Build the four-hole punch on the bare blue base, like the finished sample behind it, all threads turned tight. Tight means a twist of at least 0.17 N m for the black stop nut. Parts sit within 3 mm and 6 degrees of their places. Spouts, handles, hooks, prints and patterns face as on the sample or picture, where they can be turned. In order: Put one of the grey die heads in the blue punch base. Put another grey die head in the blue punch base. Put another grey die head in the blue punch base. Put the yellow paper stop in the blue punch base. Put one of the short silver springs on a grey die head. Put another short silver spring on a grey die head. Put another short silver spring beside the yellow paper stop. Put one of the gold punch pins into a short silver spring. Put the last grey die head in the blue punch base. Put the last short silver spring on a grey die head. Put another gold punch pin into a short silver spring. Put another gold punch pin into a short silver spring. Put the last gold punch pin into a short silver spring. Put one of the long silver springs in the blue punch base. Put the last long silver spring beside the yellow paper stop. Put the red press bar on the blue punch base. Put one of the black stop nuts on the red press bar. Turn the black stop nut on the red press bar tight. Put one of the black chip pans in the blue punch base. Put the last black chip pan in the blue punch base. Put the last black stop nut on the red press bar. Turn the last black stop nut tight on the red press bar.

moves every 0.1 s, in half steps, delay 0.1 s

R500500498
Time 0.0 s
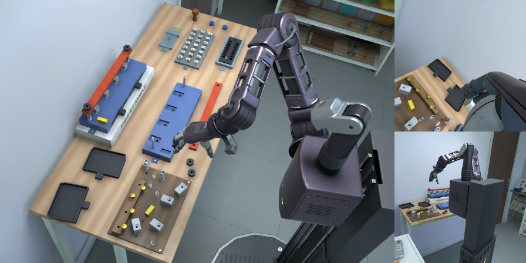C554 R518745404500600500401500513081t513490603i518589604m503590605r489590602l476588586e568683462

hold
Ri501500500r500491501l500498501
Rm501500500r500464495l502480506
Ri502500500m502500500r502447473l505455497
Rr502457456l506449473
Rl503469461
Rl502490471
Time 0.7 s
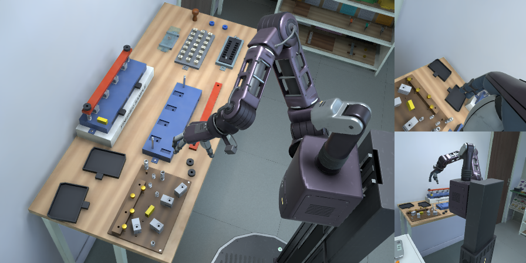C554 R518745405500600500401500513081t513490603i520589604m505590605r491534568l482535573e568683462

Rl500500486
Rt500501500i500499500m500499500r500501496
R499510496t500512501i500485501m500488500
R492528497502502500500t500512501
R485552495506506499500t500513501i500488500m500488500
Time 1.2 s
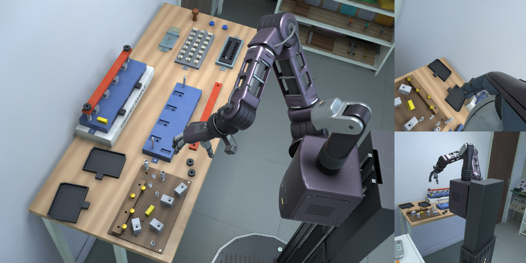C554 R517746404500600500401500513073t513496604i520580606m505583605r491534556l482532551e566684461

R477572494509508497500t500506500m500495500r500500499
R473586493509510497500t500505500m500495500
R470596495508510499500t500506500i500497500e437526452
R470600495508510499500t500515499i500492500m500493499r500500498l501501498e436534448
R470598495509510497500t500499500i500501500m500499500r501500500l501500500e431548453
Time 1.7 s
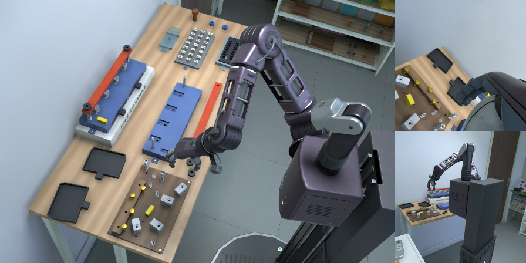C554 R511767404502600507402500521051t513508605i520571605m505573605r491534555l482532550e552690450

R470600495509510497500t500496500i500503500e425572466
R469600494508510499500r500500501l500500501e428578469
R470596495508510499500t500497500e442572463
R475588493508510499500e453564457
R481572495506508499500e466552465
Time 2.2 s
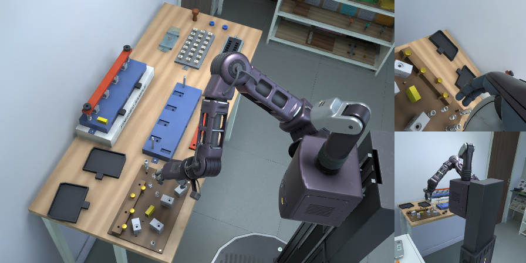C554 R503793403505599514404501530053t513507605i520572605m505572605r492534556l482533550e535708440

R487550496
R492528497502502500500
hold
hold
hold
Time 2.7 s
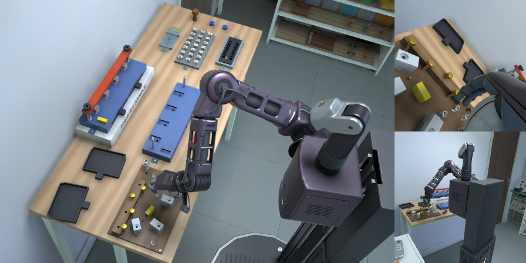C554 R500802403506598516405500533053t513507605i520572605m505572605r492534556l482533550e532713437

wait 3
R502498498
hold
hold
R502502498
R502518498500502500500
R504540501
R503562505500502500500
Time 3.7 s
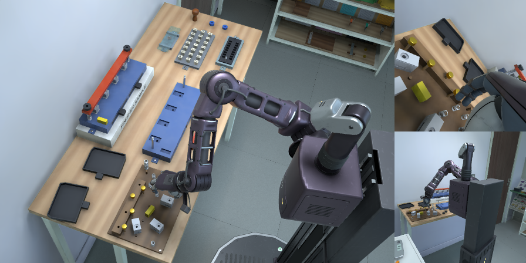C554 R500805403506598516406500533053t513507605i520572605m505572605r492534556l482533550e531716436

R505572507500504500500
R505562507e484562511
R505542505e490548512
R504520503e495526505
hold
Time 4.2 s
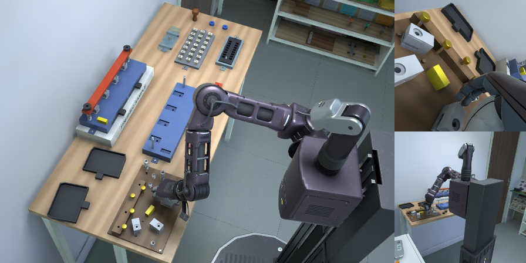C554 R501819405507598516406501535053t513507605i520572605m505572605r492534556l482533550e527728437

hold
hold
Rt500505500i500495500m500495500
hold
Ri500495500m500495500
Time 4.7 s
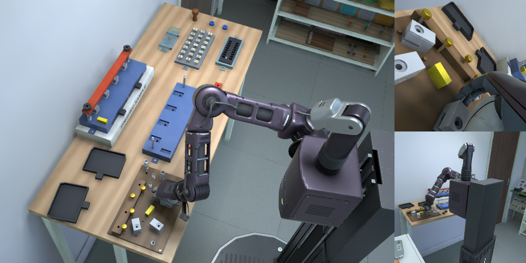C554 R501819405506598516406500535046t513510605i520569605m505569605r492534556l482533550e527728437

Rt500504500i500495500m500495500
Rt500504500i500495500m500495500
Rt500504500i500495500m500495500
Rt500504500i500495500m500495500
Rt500505499i500498499m500498499
Rt501516497i499494499m500494498r500500498l500500498
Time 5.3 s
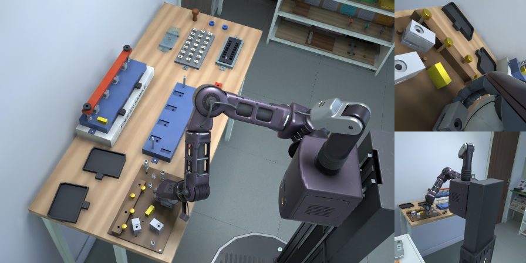C554 R501819405506598516406500535037t513513605i520562605m505563606r492534556l482533550e527728437

Rt502525493i499490497m500490496
R502488498t502527493i499487498m500488496r500500497l501500498
R502468498t502527492i499486497m499486495l501501498
R501450516r500500498
R504442547r500500498l500500498
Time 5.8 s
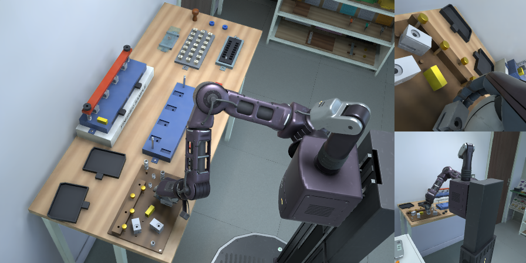C554 R501814406506598516406500535034t513516604i520562605m505562605r492534552l483534547e529724440

R506444578m500486496r500500498l500500498e534448573
R509456599e541454587
R507470607r500500498l500500498e547468592
R509482609e552492605
R509490611502498500500e562522621
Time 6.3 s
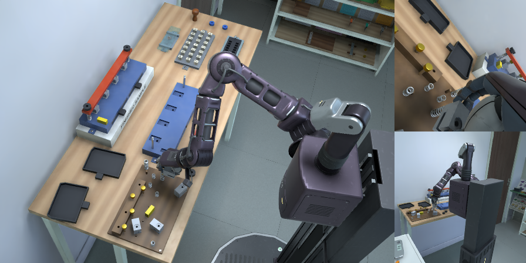C554 R502804430506599516406500535034t513516604i520562605m505562605r492534549l482533544e539715463

R508498613r500501498l500501499e571538625
R506500613e581548616
R509502611500500500500e591554606
R509500609e599560595
R509500611e600566579
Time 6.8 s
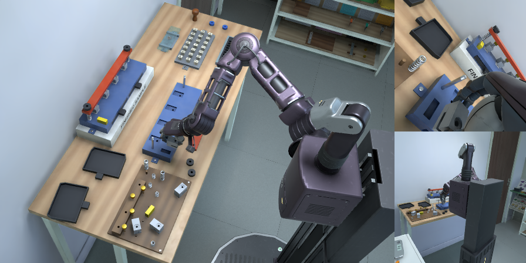C554 R504804460506599516406500534034t513516604i520562605m505562605r492535548l482534543e561728492

R506500613r499501499l500501499e600562565
R506500613e591554547
R508500613502498500500e585548536
R508500613
R508504613
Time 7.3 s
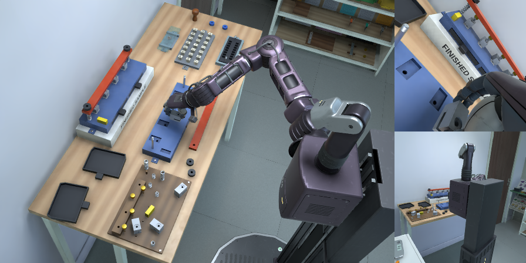C554 R506805490506598516406501533034t513516604i520562605m505562605r491535547l481535543e583741504

R507508611
R506514605
R504518600
R505518584
R504512560
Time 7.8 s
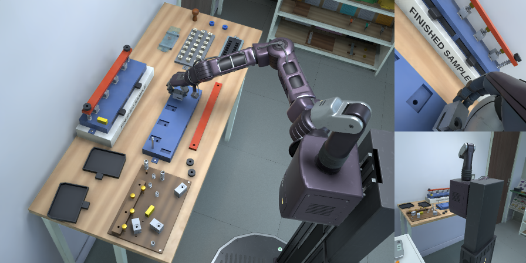C554 R507809517506599516406500533034t513516604i520562605m505562605r491535547l481535543e590743505

R502506533
hold
hold
R500496498
hold
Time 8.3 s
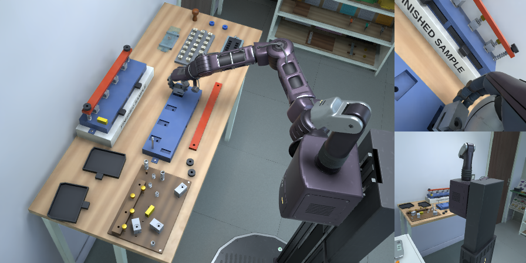C554 R507810522506598516406500533034t513516604i520562605m505562605r491535547l481535543e590744505

hold
R501498496
R501502496500498500500
R499506496
R498508498
R499508496
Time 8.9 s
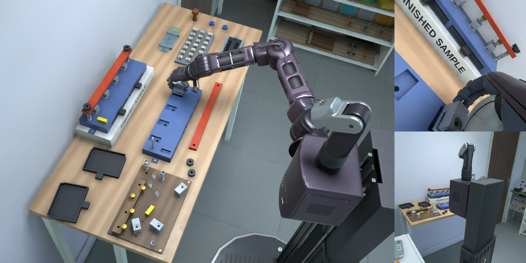C554 R507811522506598516405500532034t513516604i520562605m505562605r491535547l481535543e589744505

R501510496
R501508496500498502500
R500508498
R500508498
R501510496
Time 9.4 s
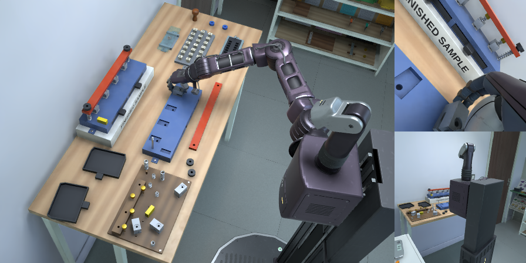C554 R506814522505599516405500531034t513516604i520562605m505562605r491535547l481535543e589745505

R501508496
hold
R500500498
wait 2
Rt501514497i499493499m500493498
Rt500499500i500499500m500499500
Rt500498500i500502500m500502500
Rt500496500i500504500m500504500
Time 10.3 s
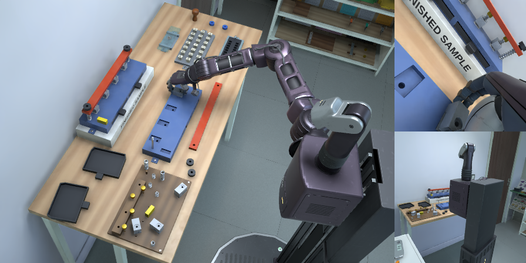C554 R506815522505599516405499532037t513514604i520563605m505563605r491535547l481535543e588745505

Rt500493500i500508500m500508500r500500501l500500501
Rm500506500r500499505l501497503
Rt500497500i500503500r500499504l500499503
Rl501499505
R500488498t500501500r501498503l500499504
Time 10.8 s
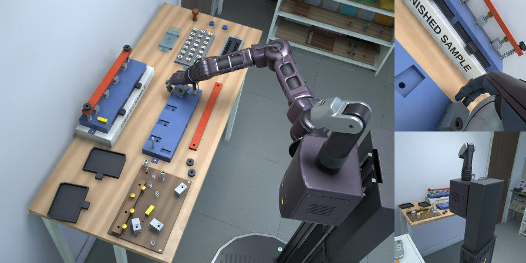C554 R506816522505599516405500531050t512507604i520570605m505570605r491534551l482534546e588745505

R500470498
R500458480500496500500r500499502l500500501
R499462447500488500500r500500501l501500501
R496474418502480500500r500501502
R494486397500474500500r500501501
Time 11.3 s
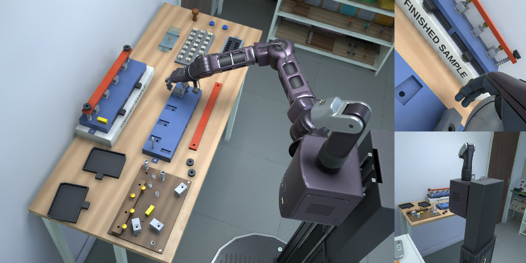C554 R506808515504599517404499526050t512508604i520570605m505570605r492533554l482533549e591744505

R492494387500470498500r500501501
R491496382500470498500
R493494383500470500500
R492494385498470500500
R492494387498470500500e461488489
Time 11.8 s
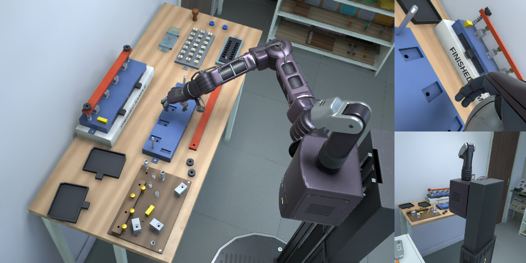C554 R504806487500598518400499500050t512508604i520570605m505570605r492534555l482533550e586744504

R492496387498470500500e450484485
R492496385500470500500
R492498385500470500500
R492498385500470500500
R492500385500470500500
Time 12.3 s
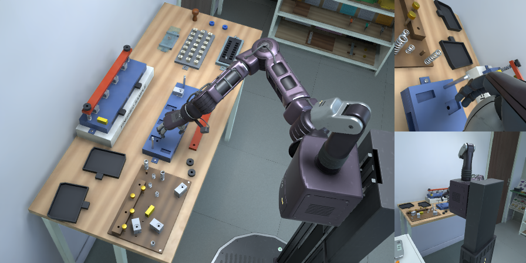C554 R502806457495598517404500474050t512508604i520570605m505570605r492534555l482533550e571741500

R492502385498470500500e428494461
R493504383498470500500
R494502385500470500500
R494502385500470500500
R494502387500470500500
